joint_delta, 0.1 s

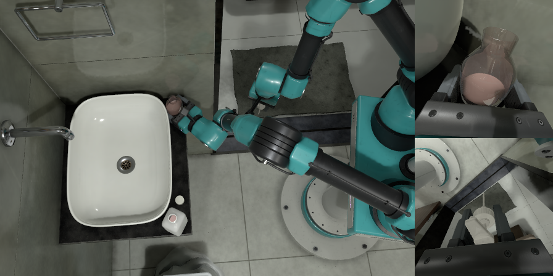R joints -10 39 136 -68 22 2, 484 -154 819, 0 0 -100, 96 -26 1, 33. L joints -19 77 85 -11 -55 -14, 795 -114 774, 84 -53 -13, -53 -85 0, 68. Camera 576 433 2077, 6 -32 -94, -99 -15 -1

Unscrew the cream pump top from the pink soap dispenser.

R500500500500500499496 L500501499500499500508
